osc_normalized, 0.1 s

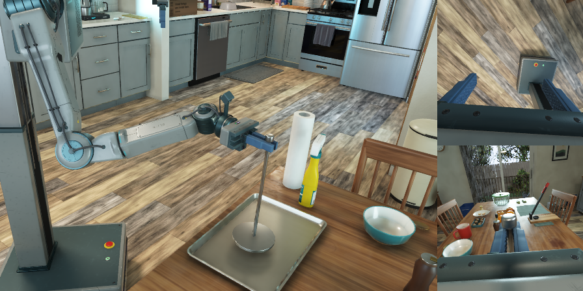R 679 -583 326, 67 -74 -5, -74 -67 0, 9. L 451 377 470, 0 0 -100, 0 -100 0, 110. Camera 379 -1378 728, 18 88 -44, 98 -17 6

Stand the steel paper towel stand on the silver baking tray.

[0.001, -0.004, -0.041, 0.000, 0.000, 0.000, 1.00, 0.000, 0.000, 0.000, 0.000, 0.000, 0.000, -1.00]
